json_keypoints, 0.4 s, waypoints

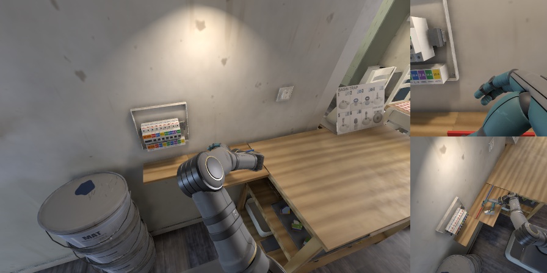R 542 -50 981, 31 75 -58, 95 -27 16, 58, tips 13 4 105, 18 75 106, 4 75 105. Base. Head -17 38. Camera 22 133 1526, 75 -23 -62, -29 -96 0
{"arm": {"points": [504.4, -140.4, 1050.7, 504.3, -39.7, 974.7, 578.8, -60.7, 987.1], "thumb": [12.6, 3.6, 104.6], "index": [18.0, 74.6, 105.6], "middle": [3.6, 74.6, 105.2]}, "base": [0.0, 0.0, 0.000], "head": [-0.297, 0.672]}

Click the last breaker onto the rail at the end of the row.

{"arm": {"points": [528.6, -144.8, 1064.8, 492.2, -84.0, 960.3, 568.7, -69.8, 971.5], "thumb": [12.5, 3.1, 104.6], "index": [17.9, 74.7, 105.5], "middle": [3.7, 74.8, 105.2]}, "base": [0.2, 0.0, 0.000], "head": [-0.294, 0.671]}
